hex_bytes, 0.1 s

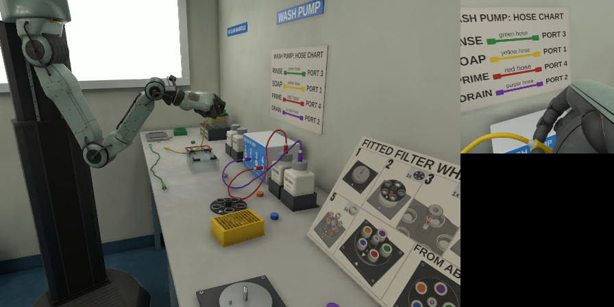R -59 209 1240, 43 69 58, 89 -24 -38, 0, tips 22 41 128, 26 68 131, 8 54 76, -14 51 67. Base. Camera 458, 0 29 96, 100 1 0

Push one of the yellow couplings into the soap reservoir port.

82980581B7F381D812FFE800800800800800800800800800800800800800800800
